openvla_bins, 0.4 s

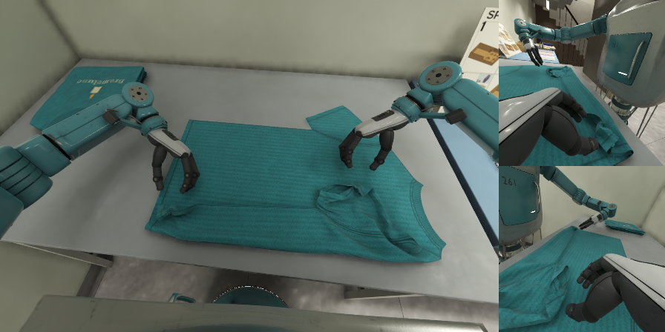R 282 -6 520, -7 90 43, -98 -14 14, 42, tips 15 18 124, 21 75 125, 4 76 125. L -184 48 496, -9 99 10, -99 -9 7, 43, tips 15 -18 125, 21 -75 125, 4 -76 125. Base. Head 3 56. Camera 493, 0 -56 -83

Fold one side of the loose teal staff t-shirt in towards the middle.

129 120 123 134 131 128 111 128 128 128 128 128 128 128 128 128 128 119 124 136 128 128 113 128 128 128 128 128 128 128 128 128 128 128 128 128 128
